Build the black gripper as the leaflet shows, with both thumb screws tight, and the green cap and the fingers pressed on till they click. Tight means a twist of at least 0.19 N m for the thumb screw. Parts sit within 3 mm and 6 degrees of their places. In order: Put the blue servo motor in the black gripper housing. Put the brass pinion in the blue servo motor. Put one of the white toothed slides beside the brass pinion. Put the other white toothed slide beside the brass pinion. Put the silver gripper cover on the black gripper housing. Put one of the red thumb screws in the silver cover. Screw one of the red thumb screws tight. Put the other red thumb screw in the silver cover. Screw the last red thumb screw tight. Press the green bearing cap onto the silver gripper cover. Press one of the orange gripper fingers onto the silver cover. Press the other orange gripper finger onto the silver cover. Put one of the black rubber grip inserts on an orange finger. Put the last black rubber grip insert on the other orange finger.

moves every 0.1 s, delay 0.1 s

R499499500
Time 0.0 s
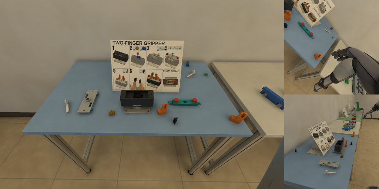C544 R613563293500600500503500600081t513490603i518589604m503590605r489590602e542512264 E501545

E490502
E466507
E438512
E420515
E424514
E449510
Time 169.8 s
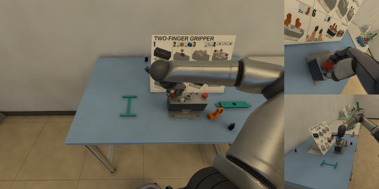C549 R535606341499600499597501524018t513524604i520555605m504553605r491536547e571540298 E480549

R498499500501554499500
Re472484502
R499499501501513500500
hold
Rt501510497i499494498m501495498
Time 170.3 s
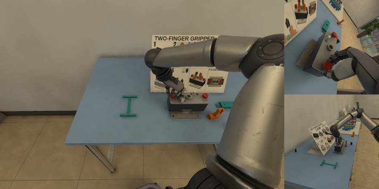C549 R535606341500600500595500468018t514523604i520555605m504553606r491536547e559532299 E480549

R499500500
Rt501508498i500495499m500496499
Rt500503500i500499500m499498500
Rt500499500i500501500m499500500e496496499
Rt500498500i500502500m500502500
R499500500500496500500t501497500i500503500m500503500e494492496
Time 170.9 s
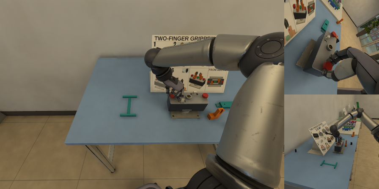C549 R535606341500600500594500467021t513522605i520557605m504554606r491536547e558531299 E480549

R499500500500477500500t501496500i500505500m500504500e502491491
R499499500500455500500t500496500m500507499r500499504
R500499499500438500500m501505499r500498505e532497480
R500499498500430500500r500498506
R499499498501427500500r500499505e554511472
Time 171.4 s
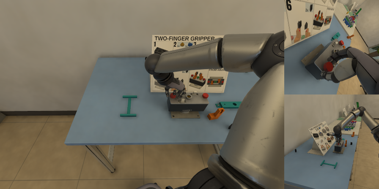C549 R536606342500600499599500513031t513518605i520561605m505561605r491534551e561529295 E480549

R498499499501428500500t499500500
R497499499501437500500r500500502
R497499499501449500500e546527474
R497499499500458500500e545541481
R498500499500462500500r500500501e549569487
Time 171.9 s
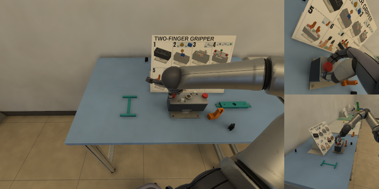C549 R535606342499600500550500587032t513517605i520561605m505562605r491534555e584537282 E480549

R498500499500460500500
R499500500501457500500
R500500500501454499500e527607485
R500500500501446499500e514586481
R501501499500438499500e509555478
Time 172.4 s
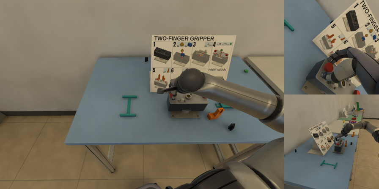C549 R534605341499600499492501600032t512517605i520561605m505562605r491534556e599575277 E480549

R502500500501432500500
R502499500501428500500
R501498501502426501500
R500498501501425501500
R499498501501426501500
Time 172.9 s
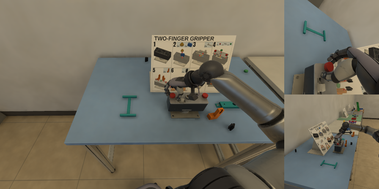C549 R535606341501600499414502550032t512517605i520561605m505562605r491534556e599579275 E480549

R499498501501426502500e480441534
R498498500501426502500
R497498500501426502500
R496498500500425502500
R496498500500425502500
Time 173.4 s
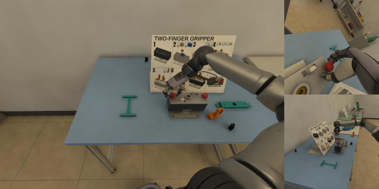C549 R535606341501600500407501463032t512517605i520561605m505562605r491534556e592560286 E480549

R497499500499425501500
R498499499500427501500t500503500i500497500m500498500
R498499499499444501500t500505500i500495500m500495500
R498499499499466500500t500505500i500495500
R499499499t500505500i500495500m500495500
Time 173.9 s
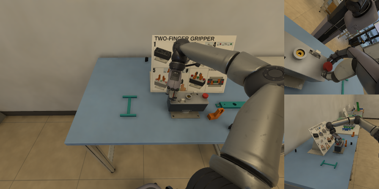C549 R535606341500600500474500403025t513520605i520558605m505559605r491534556e575551301 E480549

R500499499500496500500t500502500i500495500m500495500
Rt500499500i500495500m500495500
R499499499501502500500i500499500m500495500
R499499499501519500500t500504499i500498499m500499499
R500500500501541500500t501509498i499496499m500499499r500500499
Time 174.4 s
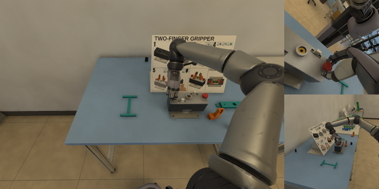C549 R535606341500600500477500403021t513521605i520555606m505553606r491534556e573550302 E480549

R500500500500560500500t501510498i499494498m500497498r500500497
R500499499500569500500
R500499499499573500500m500495498e548524460
R500499499499574501500t503509498i499494498m499494498r500500498
R499499499499574501500t503510498r500500498
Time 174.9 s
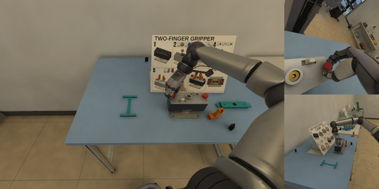C549 R535606342501600501415501447019t511523604i520554605m506554605r491534553e585554293 E480549

R499499498500574501500t503511497i499493498r500500498
R498499498500574501500r500500498
R498499499501575501500i499492498m500493497r500501498e519560467
R498499499501575501500t504509498r500501498
R499499499501575501500
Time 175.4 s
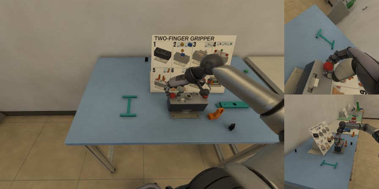C549 R535606341501600499414502552018t511523604i520554605m505554605r491535549e599578275 E480549

R499498499502575501500t505511497m500494498r500501498
R499498499502575500500
R499498498502575500500
R498498499502575500500
R498499499502575500500
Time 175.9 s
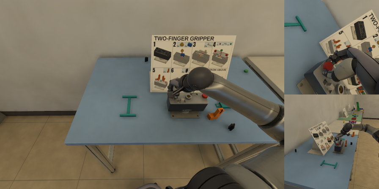C549 R535606341500600498498502600018t512524604i520554605m505554605r491536547e598573278 E480549

R498499499501575499500
R498498499501575499500
R498498499501575498500e445442542
R498499499500575498500e440444534
R498499499500575498500e434443526
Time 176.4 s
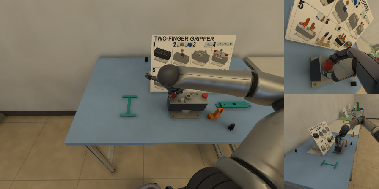C549 R535606342498600499584502554018t513523604i520554605m505554605r491536547e582549294 E480549

R498498499500575498500e431445517
R498498499500573498500e432452511
R498498500501557498500e447466506
R498498500501535499500t501510498r500501499
hold
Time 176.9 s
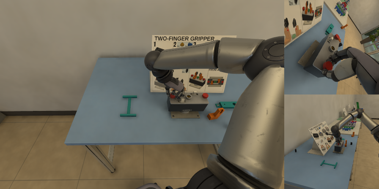C549 R535606341500600500597500475018t514523604i520555605m505553605r491536547e562533299 E480549

hold
hold
hold
Rt501509498i499493498m500496498e496498499
Rt501504499i499497499m500498499
Rt500499500i500501500m500501500e492494497
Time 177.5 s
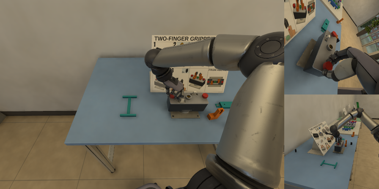C549 R535606341499600500594501467018t513523604i521555605m505554605r491536546e558531299 E480549

R499498500500495500500t500498500i500502500m500502500
R499498500500477500500t500497500i500503500m500503500
R499499500500455500500t500496500i500504500m500504500
R500499499500438500500t500496500i500505500m500505500r500499503e531496480
R500499498500429499500i500503500r500498505
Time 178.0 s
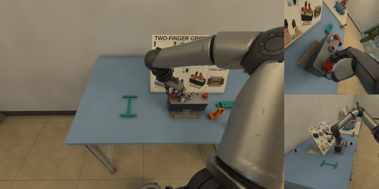C549 R535606342499600500600501494026t512520604i520559606m505558605r491536546e560528294 E480549

R499499498501427500500r500498506e554510472
R498499499501428500500r500498506
R497499499501437500500
R497499499501448499500e548528475
R497500499501456499500e551550483
